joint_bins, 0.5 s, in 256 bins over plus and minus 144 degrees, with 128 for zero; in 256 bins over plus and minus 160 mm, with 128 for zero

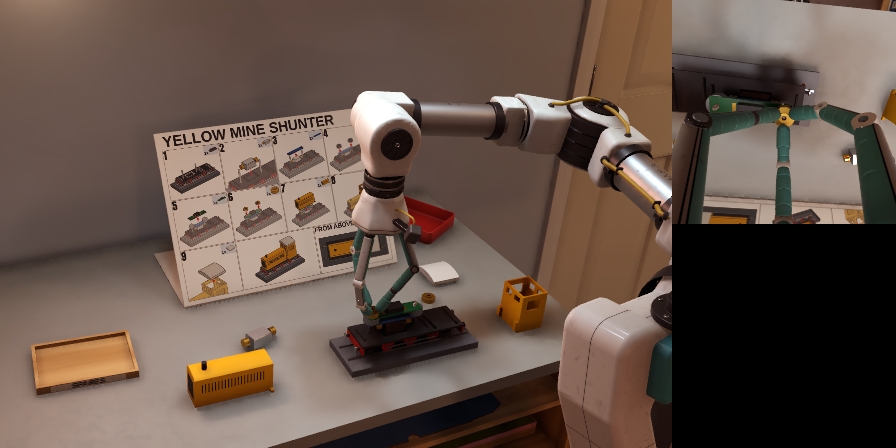R joints 104 18 -87 91 -83 95 -165, 496 58 98, 0 1 -100, 52 85 0, 12, tips 0 -11 198, 11 7 198, -11 6 198. Torso joints 264. Camera -419 768 878, 72 -50 -48, -54 -84 5

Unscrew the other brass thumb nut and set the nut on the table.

130 128 127 128 129 128 150 35 128 115 131 141 136 131 116 135 132 128
